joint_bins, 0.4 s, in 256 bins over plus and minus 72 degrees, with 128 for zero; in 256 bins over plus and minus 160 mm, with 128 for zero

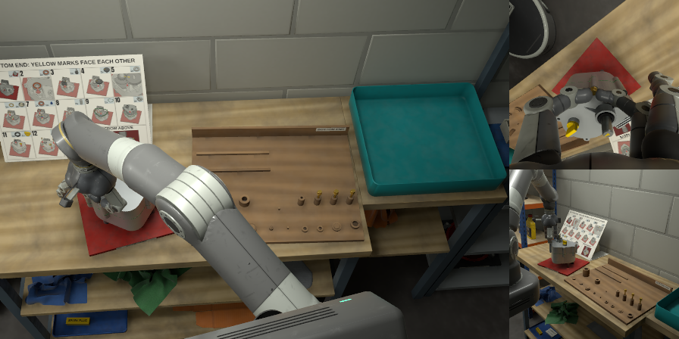R joints -39 51 -4 70 -16 70 -32, 612 405 166, 0 0 -100, 68 73 0, 4, tips 0 -15 157, 30 100 174, 0 12 160, -30 104 172. Torso joints 865. Base. Camera -160 240 1441, 52 -15 -84, -21 -98 4

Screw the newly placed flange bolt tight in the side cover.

132 128 135 127 122 129 103 15 128 122 130 128 133 126 128 138 131 128 134 125 128 128 128 128
